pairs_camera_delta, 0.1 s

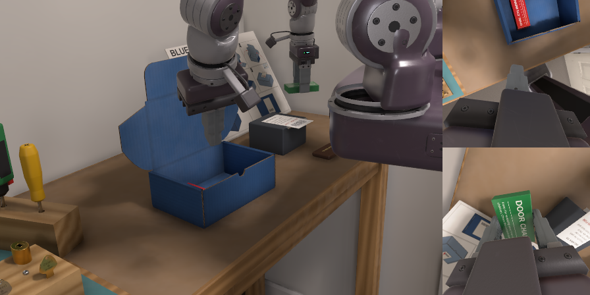R 235 -183 1373, 6 91 42, 12 41 -90, 55. L -13 -21 758, -1 71 70, 92 -27 28, 0. Base. Camera 1300, -5 -94 -35

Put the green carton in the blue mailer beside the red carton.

R: position x=-5 y=+20 z=-52 rotation rx=-1.6 ry=-11.9 rz=-5.1 grip=-3 | L: position x=+0 y=+0 z=+0 rotation rx=+0.1 ry=+0.0 rz=+0.0 | base forward=+0 left=+0 turn_left=+0.0
